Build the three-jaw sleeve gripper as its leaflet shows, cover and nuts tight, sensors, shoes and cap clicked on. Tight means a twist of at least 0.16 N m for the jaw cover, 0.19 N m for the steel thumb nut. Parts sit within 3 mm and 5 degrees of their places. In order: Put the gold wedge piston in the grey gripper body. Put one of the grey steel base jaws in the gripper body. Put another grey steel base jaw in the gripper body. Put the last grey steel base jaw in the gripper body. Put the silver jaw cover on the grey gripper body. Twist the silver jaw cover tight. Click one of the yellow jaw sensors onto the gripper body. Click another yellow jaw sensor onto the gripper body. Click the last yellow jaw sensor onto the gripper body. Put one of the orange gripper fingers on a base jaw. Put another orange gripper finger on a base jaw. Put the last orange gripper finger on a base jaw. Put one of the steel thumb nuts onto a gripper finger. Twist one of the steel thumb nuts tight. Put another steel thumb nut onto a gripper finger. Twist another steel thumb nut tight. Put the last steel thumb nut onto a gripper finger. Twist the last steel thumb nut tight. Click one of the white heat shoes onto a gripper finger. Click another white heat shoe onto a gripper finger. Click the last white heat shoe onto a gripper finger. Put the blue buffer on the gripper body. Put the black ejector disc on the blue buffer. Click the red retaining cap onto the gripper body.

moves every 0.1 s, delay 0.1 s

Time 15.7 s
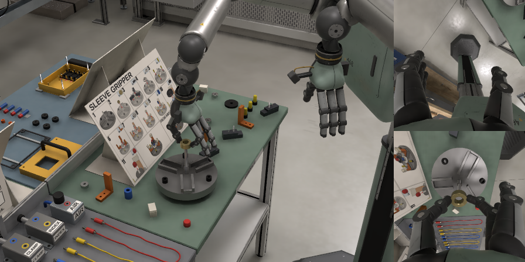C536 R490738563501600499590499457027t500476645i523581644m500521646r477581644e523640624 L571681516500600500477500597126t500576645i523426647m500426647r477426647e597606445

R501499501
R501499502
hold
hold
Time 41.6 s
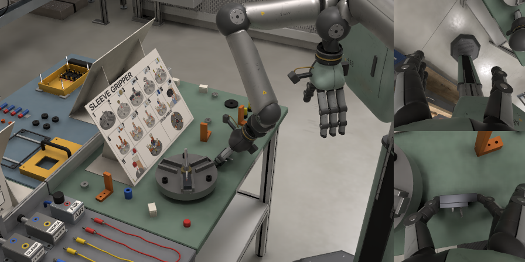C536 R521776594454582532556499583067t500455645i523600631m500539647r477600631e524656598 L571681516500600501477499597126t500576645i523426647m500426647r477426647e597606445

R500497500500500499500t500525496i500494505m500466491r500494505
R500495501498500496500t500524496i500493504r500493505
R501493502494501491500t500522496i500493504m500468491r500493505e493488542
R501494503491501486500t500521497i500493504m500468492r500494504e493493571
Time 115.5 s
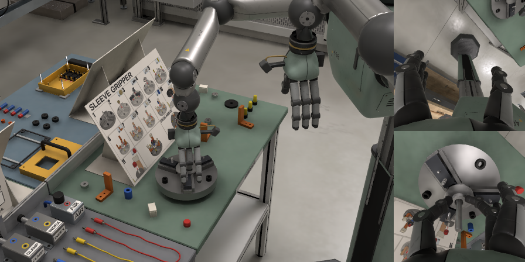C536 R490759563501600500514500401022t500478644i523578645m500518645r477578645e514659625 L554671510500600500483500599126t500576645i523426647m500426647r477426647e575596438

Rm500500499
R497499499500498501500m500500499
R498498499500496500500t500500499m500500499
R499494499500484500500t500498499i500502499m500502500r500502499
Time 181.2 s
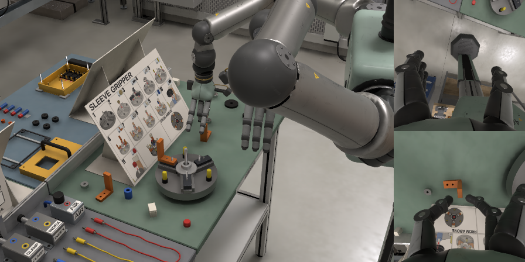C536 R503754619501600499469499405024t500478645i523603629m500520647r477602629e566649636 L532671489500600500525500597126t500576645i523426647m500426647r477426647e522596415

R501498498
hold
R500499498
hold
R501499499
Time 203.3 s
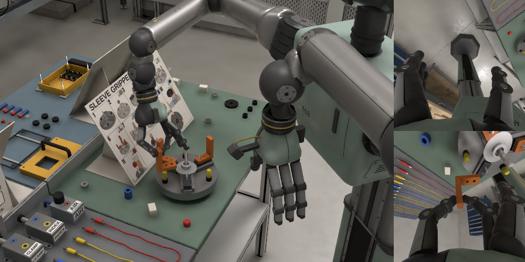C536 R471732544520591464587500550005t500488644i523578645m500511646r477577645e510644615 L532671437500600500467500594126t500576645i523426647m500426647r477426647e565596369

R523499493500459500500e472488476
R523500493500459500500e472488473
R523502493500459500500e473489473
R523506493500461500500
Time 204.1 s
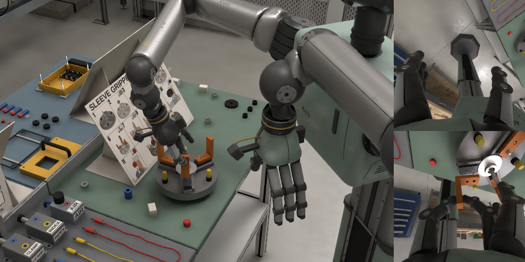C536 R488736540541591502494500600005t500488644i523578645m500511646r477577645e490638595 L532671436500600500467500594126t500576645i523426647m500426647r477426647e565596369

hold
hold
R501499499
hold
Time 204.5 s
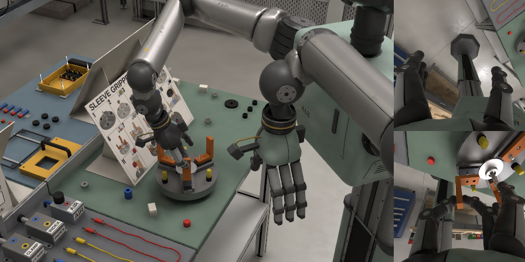C536 R489739540541591503490501600005t500488644i523578645m500511646r477577645e489639594 L532671437500600500467500594126t500576645i523426647m500426647r477426647e565596369

hold
hold
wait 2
R502499500
hold
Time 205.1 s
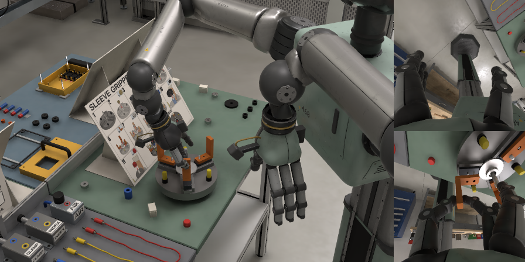C536 R489739539541591503491501600005t500488644i523578645m500511646r477577645e489639594 L532671437500600500467500594126t500576645i523426647m500426647r477426647e565596369

hold
R502501501502501500500
R502504502504501500500
R502504502
R501504500502500501500
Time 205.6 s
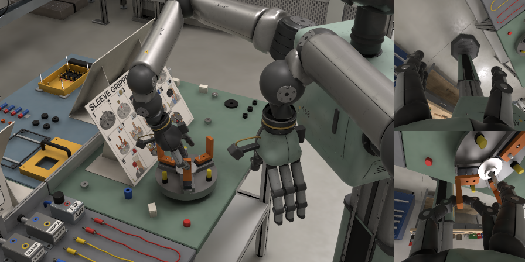C536 R489740540541591506492497600005t500488644i523578645m500511646r477577645e488639593 L532671437500600500467500594126t500576645i523426647m500426647r477426647e565596369

R501504500
R502503500500500500500
R502502500
hold
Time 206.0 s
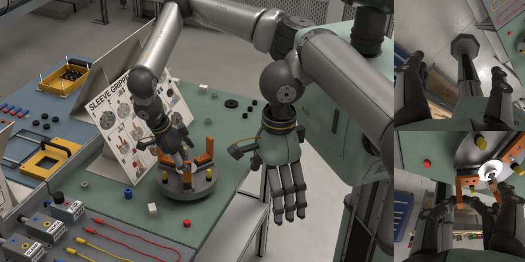C536 R489742540541591507492497600005t500488644i523578645m500511646r477577645e487640592 L532671437500600500467500594126t500576645i523426647m500426647r477426647e565596369

hold
hold
R501501499
R501503499
R501504500
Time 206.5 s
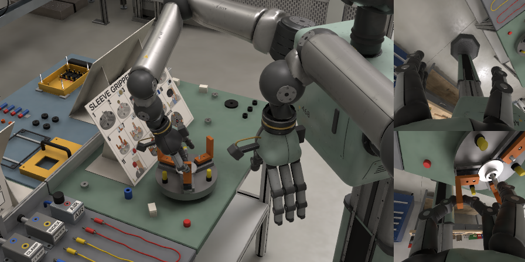C536 R489743540541591507492497600005t500488644i523578645m500511646r477577645e487640592 L532671437500600500467500594126t500576645i523426647m500426647r477426647e565596369

R501504500
R501504500
R501504500
R502503500
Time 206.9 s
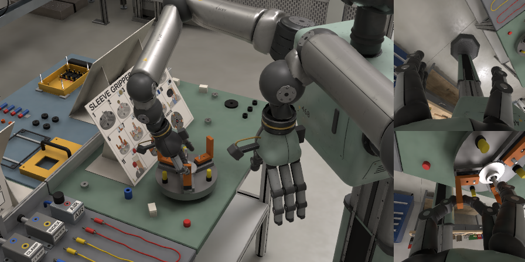C536 R489745540541591507492497600005t500488644i523578645m500511646r477577645e487641592 L532671437500600500467500594126t500576645i523426647m500426647r477426647e565596369

R502502499
R501501499
hold
hold
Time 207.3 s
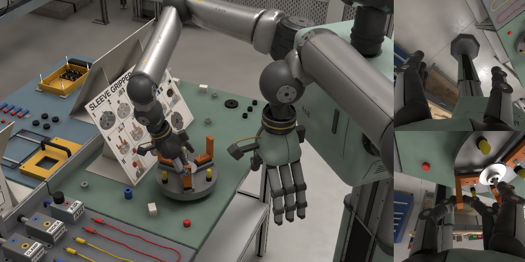C536 R489746540541591507492497600005t500488644i523578645m500511646r477577645e487642591 L532671437500600500467500594126t500576645i523426647m500426647r477426647e565596369

R501500500500501500500t500514494m500477489
Rt500505498m500492497
R501499500t500499500m500500501
R501498500m500501500
Rt500499500
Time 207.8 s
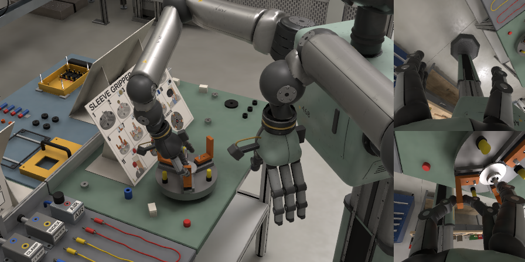C536 R489746540541591506493497600009t500486644i523578645m500513647r477577645e487642591 L532671437500600500467500594126t500576645i523426647m500426647r477426647e565596369

R502498500m500500499
Rt500497500m500502499
Rt500494500i500508496m500505500r500508496
Rt500493500i500516491m500506500r500516491
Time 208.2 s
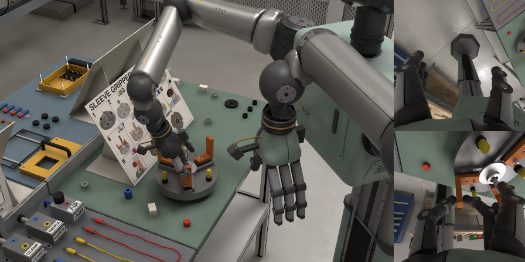C536 R489746540541591506493497600011t500485644i523578645m500514646r477577645e487642592 L532671437500600500467500594126t500576645i523426647m500426647r477426647e565596369

Rt500496500i500517490m500504500r500517491
R500498500i500516490m500502500r500516490
R497491500i500510493r500511492
R493483499t500497500i500507495m500503500
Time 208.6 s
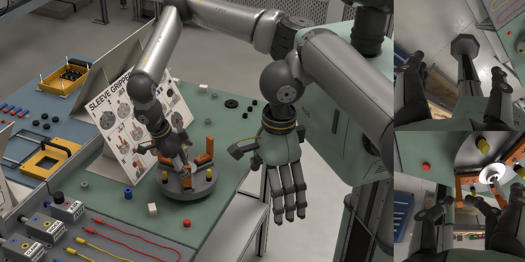C536 R489745540541591506493497600022t500480644i523595635m500519646r477596635e487642592 L532671437500600500467500594126t500576645i523426647m500426647r477426647e565596369

R486480499500502502500t500494500m500506500r500503497e500488498
R478481499500504503500t500493500i500502498m500507500r500502498
R471485498500504504500r500502498
R467488497499505505500r500504497
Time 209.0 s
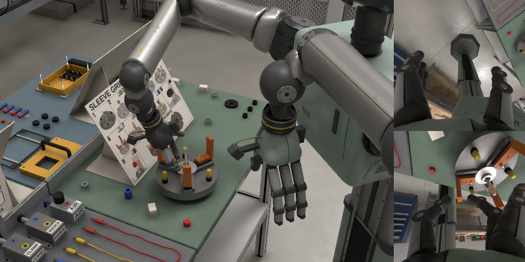C536 R481737540539592504496497600032t500474644i523601631m500525646r477600632e487637592 L532671437500600500467500594126t500576645i523426647m500426647r477426647e565596369

R463493496499505506500
R460498494500505506500r500502498
R458504492500505506500
R456509491500505507500
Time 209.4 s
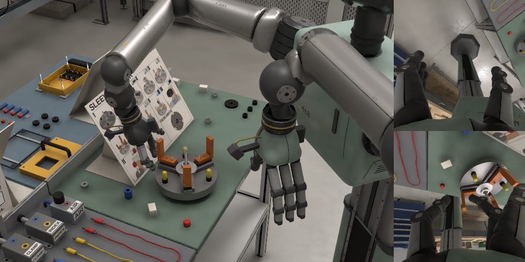C536 R463736538531595501504498600036t500472644i523601631m500526646r477603629e485636588 L532671437500600500467500594126t500576645i523426647m500426647r477426647e565596369

R455514491500505507500e486504475
R456517492500505507500e486504472
R460517493500505507500e488509474
R465517494501504506500
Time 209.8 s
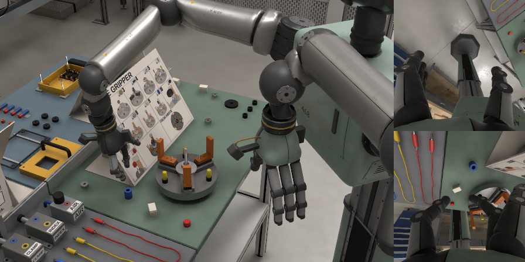C536 R443743534523597499512499599036t500472644i523601631m500526646r477603629e479637577 L532671437500600500467500594126t500576645i523426647m500426647r477426647e565596369

R469516496501504506500
R472516497500504506500
R472516501500503507500
R471517504501503508500
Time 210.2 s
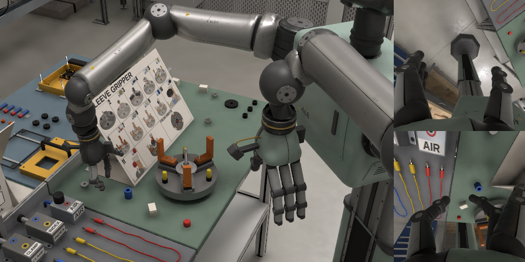C536 R429751532515599498518499598036t500472644i523601631m500526646r477603629e475643568 L532671437500600500467500594126t500576645i523426647m500426647r477426647e565596369

R473516509501505508500
R476516513501506508500
R480514519501507507500
R483512524501509505500
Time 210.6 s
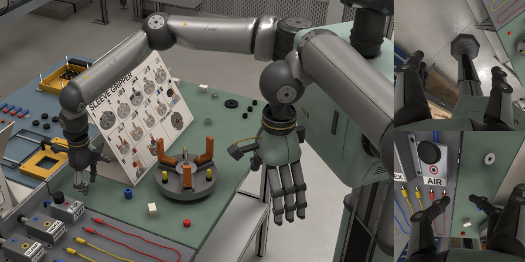C536 R417758537505600499526500597036t500472644i523601631m500526646r477603629e474649564 L532671437500600500467500594126t500576645i523426647m500426647r477426647e565596369

R487510528500511503500
R490509529500512502500
R492509531500513501500
R494510531500514500500
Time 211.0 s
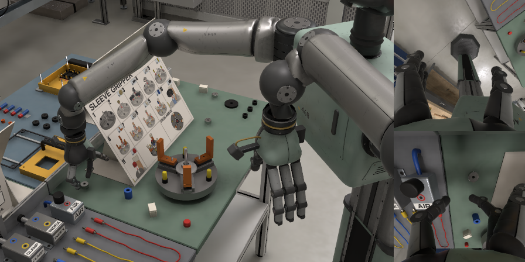C536 R411763549501600499542501591036t500472644i523601631m500526646r477603629e475654565 L532671437500600500467500594126t500576645i523426647m500426647r477426647e565596369

R497511524500512500500
R499512515501508501500
R501507506
R502501501
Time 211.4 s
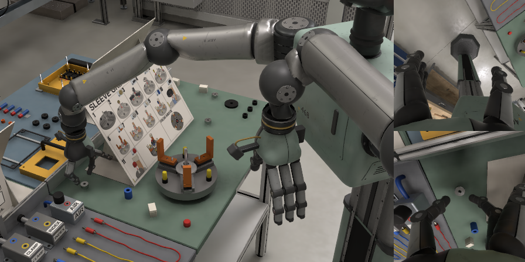C536 R409769559501600499555500583036t500472644i523601631m500526646r477603629e475660564 L532671437500600500467500594126t500576645i523426647m500426647r477426647e565596369

R502498499500500500500
hold
hold
R502499500
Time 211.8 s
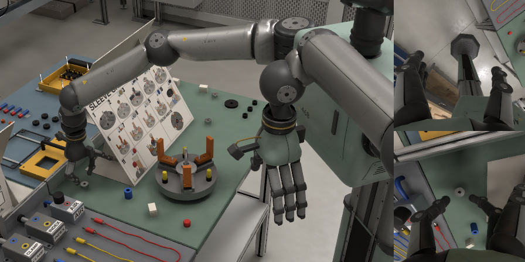C536 R409769559501600499555500583036t500472644i523601631m500526646r477603629e475660564 L532671437500600500467500594126t500576645i523426647m500426647r477426647e565596369

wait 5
R501504500500501500500
R501510500500502500500
R501512500
R501510500500501501500
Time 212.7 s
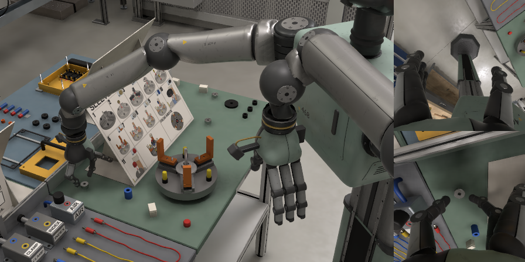C536 R409771559501600499556500583036t500472644i523601631m500526646r477603629e475663562 L532671437500600500467500594126t500576645i523426647m500426647r477426647e565596369

R502508499
R502505500t500501500m500499500
R502503500t500504500m500495500
R502501499500501500500t500508500m500492500
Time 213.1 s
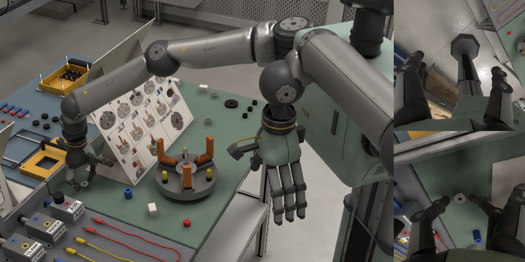C536 R408776559501600499557500582036t500472644i523601631m500526646r477603629e475666560 L532671437500600500467500594126t500576645i523426647m500426647r477426647e565596369

Rt500510500m500490500
R502499499500499500500t500503500i500501499m500496499r500499501
Rt500506499i500499501m500490497r500495504
Rt500509497i500496504m500485494r500494505
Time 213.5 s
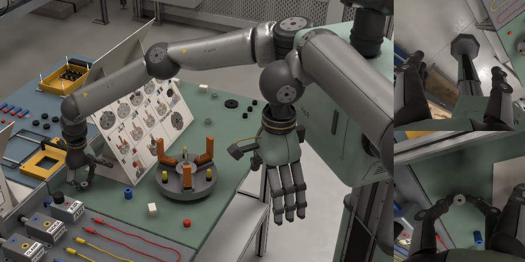C536 R408777559501600499557500582022t500479645i523600631m500519647r477603629e475667558 L532671437500600500467500594126t500576645i523426647m500426647r477426647e565596369

Ri500493505r500494505
Rt500511496i500493506m500485495r500494505
Ri500493505r500494505
Ri500493504r500493505
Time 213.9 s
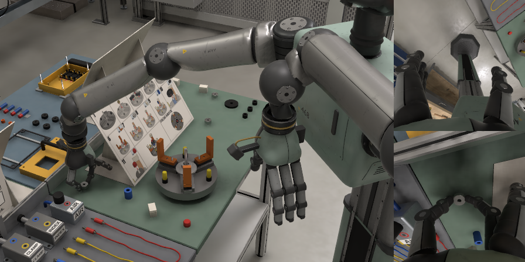C536 R408777559501600499557500582020t500480644i523594636m500517646r477596635e475668558 L532671437500600500467500594126t500576645i523426647m500426647r477426647e565596369

R503498500t500510497i500494504r500493504
Ri500494503r500496503
R503498500i500494503r500495503
hold
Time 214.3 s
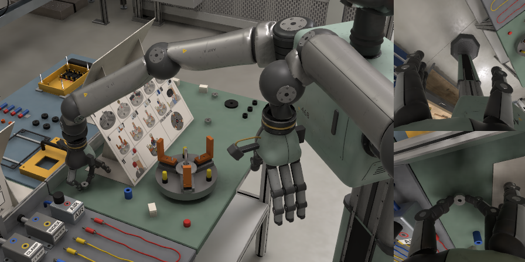C536 R408777559501600499557500582019t500481644i523586641m500518646r477588640e475667559 L532671437500600500467500594126t500576645i523426647m500426647r477426647e565596369

Ri500495502r500498501
Ri500495502r500498501
R502496499
R502492499
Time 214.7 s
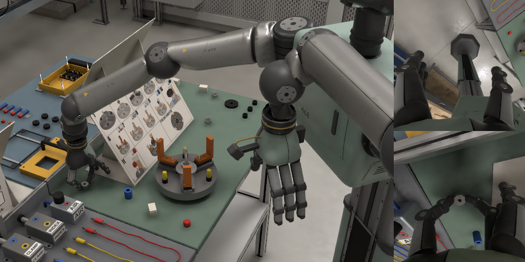C536 R408777559501600499557500582019t500481644i523579644m500518646r477585642e475667559 L532671437500600500467500594126t500576645i523426647m500426647r477426647e565596369

R503486497500499501500
R504478492500497500500r500498501
R505474484501494500500
R506476475500491500500
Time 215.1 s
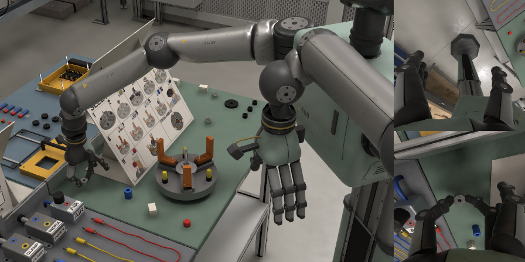C536 R409770556501600499554501584019t500481644i523578645m500518646r477583643e475662563 L532671437500600500467500594126t500576645i523426647m500426647r477426647e565596369

R508479470500491500500
R509482469500492500500
R512483471500494499500
R516482472500498499500
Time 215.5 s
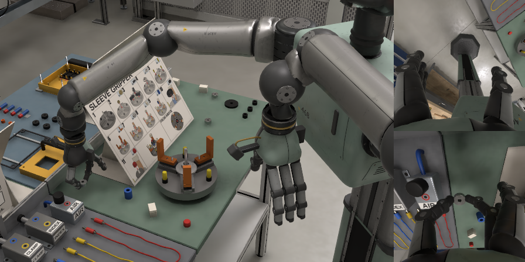C536 R412761543500600499543501590019t500481644i523578645m500518646r477582644e475654565 L532671437500600500467500594126t500576645i523426647m500426647r477426647e565596369

R521482476500504500500
R528481482500509500500
R533480489500512500500
R535482496500514500500
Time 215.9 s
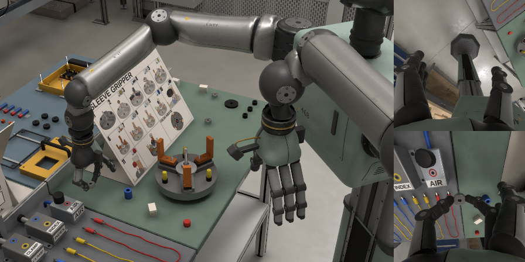C536 R420754535500600500548500588019t500481644i523578645m500518646r477582644e476648570 L532671436500600500467500594126t500576645i523426647m500426647r477426647e565596369

R539482501499516499500e512490528
R546479505499518499500
R550478508500519499500
R550480510500518499500
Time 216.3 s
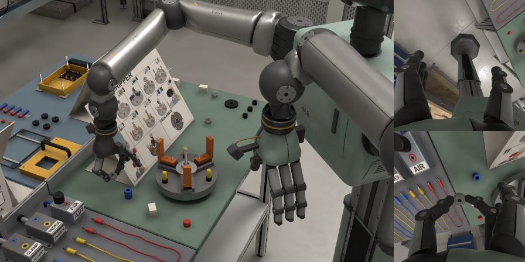C536 R439745535500600499570501572019t500481644i523578645m500518646r477582644e482643584 L532671437500600501467500594126t500576645i523426647m500426647r477426647e565596369

R548482512500518500500
R545485512500517500500
R542489512500515499500
R538493512500514499500
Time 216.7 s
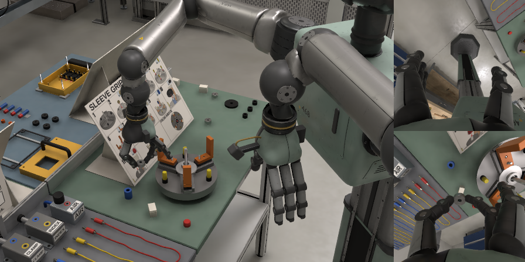C536 R459737541499600500586501551019t500481644i523578645m500518646r477582644e492643599 L532671437500600500467500594126t500576645i523426647m500426647r477426647e565596369

R535497511500513499500e517500517
R534501511500513499500
R534505511500511499500
R535510511500509499500
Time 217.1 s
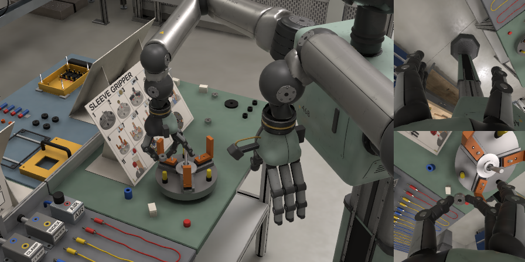C536 R474737546500600500594500533019t500481644i523578645m500518646r477582644e501643608 L532671437500600500467500594126t500576645i523426647m500426647r477426647e564596369

R533514509500506500500
R530519507
R523520504
R514518502
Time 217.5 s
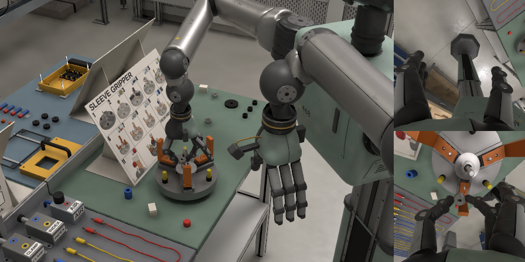C536 R487744550500600500597500526019t500481644i523578645m500518646r477582644e508647614 L532671437500600500467500594126t500576645i523426647m500426647r477426647e564596369

R507515501
R504511500
R502506499
hold
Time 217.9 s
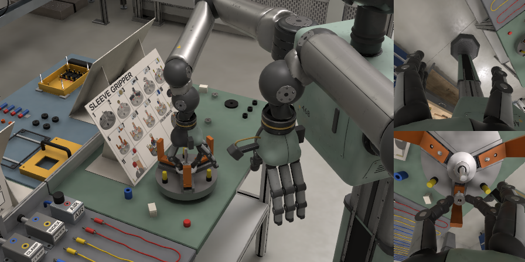C536 R490751550500600500597500526019t500481644i523578645m500518646r477582644e509649614 L532671437500600500467500594126t500576645i523426647m500426647r477426647e564596369

R501499500
hold
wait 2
R501499499
R500499498
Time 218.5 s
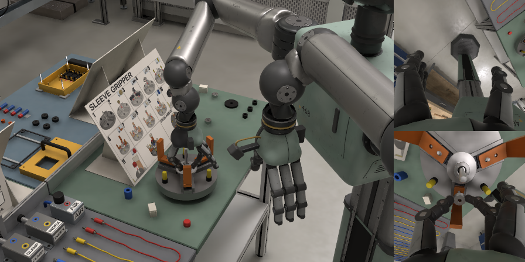C536 R490751550500600500597500526019t500481644i523578645m500518646r477582644e509649614 L532671437500600500467500594126t500576645i523426647m500426647r477426647e564596369

hold
hold
R501499500
hold
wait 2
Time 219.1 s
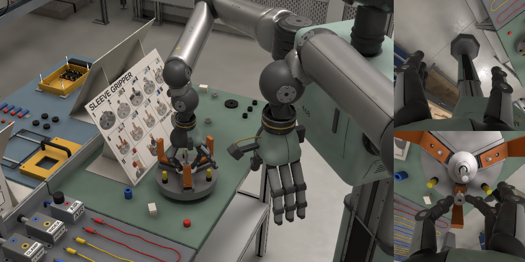C536 R489751550500600500597500526019t500481644i523578645m500518646r477582644e508649614 L532671437500600500467500594126t500576645i523426647m500426647r477426647e564596369

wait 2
R502501501499482499500
R502503502498467498500
R502504501498475499500
R501504501
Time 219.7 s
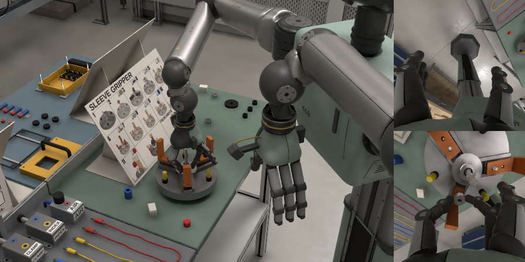C536 R489752550502600498585499553019t500481644i523578645m500518646r477582644e509650614 L532671437500600500467500594126t500576645i523426647m500426647r477426647e564596369

R501504500
R502504500500500500500
hold
hold
